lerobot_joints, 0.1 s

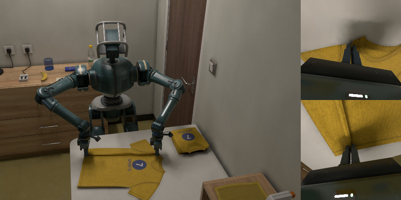R joints 97 47 -123 105 -93 62 -20, 432 -233 799, 0 0 -100, 98 -21 0, 5. L joints 96 31 -123 81 -80 62 -55, 520 199 799, -1 1 -100, 98 -20 -1, 5. Torso joints 358. Base. Camera 1935 -244 2077, -83 23 -51, 24 97 3
{"right_j1.pos": 96.9, "right_j2.pos": 47.2, "right_j3.pos": -122.9, "right_j4.pos": 105.3, "right_j5.pos": -92.9, "right_j6.pos": 62.0, "right_j7.pos": -20.5, "right_grip.pos": 5, "left_j1.pos": 95.7, "left_j2.pos": 30.8, "left_j3.pos": -123.4, "left_j4.pos": 81.3, "left_j5.pos": -79.8, "left_j6.pos": 61.7, "left_j7.pos": -54.8, "left_grip.pos": 5, "t1.pos": 358.5, "forward.pos": 0.0, "left.pos": 0.0, "turn_left.pos": 0.0}

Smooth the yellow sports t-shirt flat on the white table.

{"right_j1.pos": 96.4, "right_j2.pos": 46.8, "right_j3.pos": -123.4, "right_j4.pos": 104.7, "right_j5.pos": -93.2, "right_j6.pos": 61.1, "right_j7.pos": -20.6, "right_grip.pos": 6, "left_j1.pos": 95.1, "left_j2.pos": 30.6, "left_j3.pos": -123.6, "left_j4.pos": 80.9, "left_j5.pos": -80.1, "left_j6.pos": 61.0, "left_j7.pos": -54.9, "left_grip.pos": 0, "t1.pos": 387.0, "forward.pos": 0.0, "left.pos": 0.0, "turn_left.pos": 0.0}
